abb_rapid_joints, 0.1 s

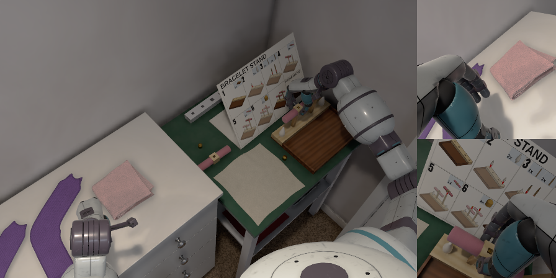R joints 35 53 -5 83 63 -76 -13, 677 -590 147, -15 3 -99, 97 20 -14, 25, tips 21 35 153, 30 81 154, 5 80 154. L joints 32 29 -8 134 26 -109 27, 561 241 265, -1 0 -100, -100 0 1, 60, tips 21 -18 153, 30 -98 154, 6 -98 154. Torso joints 539. Base. Camera 42 192 1364, 47 -28 -83, -51 -86 0
T_ROB_R: MoveAbsJ [35.5,53.4,-5.4,83.2,62.6,-76.3,-12.9], vmax, fine, tool0;
T_ROB_R: g_MoveTo 25.4;
T_ROB_R: Set_thumb [21.4,34.5,153.0];
T_ROB_R: Set_index [30.0,80.5,154.2];
T_ROB_R: Set_middle [5.4,80.1,154.5];
T_ROB_L: MoveAbsJ [32.4,29.1,-7.7,134.2,26.2,-108.6,26.6], vmax, fine, tool0;
T_ROB_L: g_MoveTo 60.0;
T_ROB_L: Set_thumb [21.1,-17.6,153.0];
T_ROB_L: Set_index [29.7,-97.9,154.4];
T_ROB_L: Set_middle [6.0,-98.2,154.2];
Set_torso [539.3];
Set_base [0.0,0.0,0.0];

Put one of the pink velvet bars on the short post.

T_ROB_R: MoveAbsJ [35.2,53.2,-5.5,83.0,62.4,-75.8,-13.2], vmax, fine, tool0;
T_ROB_R: g_MoveTo 10.4;
T_ROB_R: Set_thumb [21.8,50.5,149.0];
T_ROB_R: Set_index [29.8,71.1,151.5];
T_ROB_R: Set_middle [5.7,72.7,151.8];
T_ROB_L: g_MoveTo 60.1;
T_ROB_L: Set_thumb [20.9,-17.6,152.9];
T_ROB_L: Set_index [29.7,-98.0,154.4];
T_ROB_L: Set_middle [6.0,-98.1,154.0];
Set_base [0.1,-0.2,0.0];
